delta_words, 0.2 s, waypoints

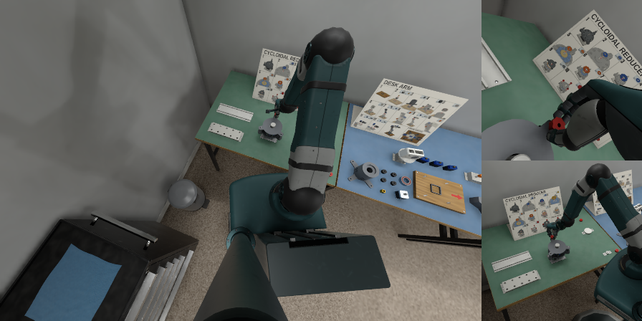R 213 792 606, 1 100 -2, 10 2 100, 18, tips 15 29 125, 21 62 125, 4 62 125. Base. Camera 926, 0 93 36, 100 0 0

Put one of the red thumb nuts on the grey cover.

R down 5 tipaway 0 close 14t500502500i500500500m500500500 B500500500
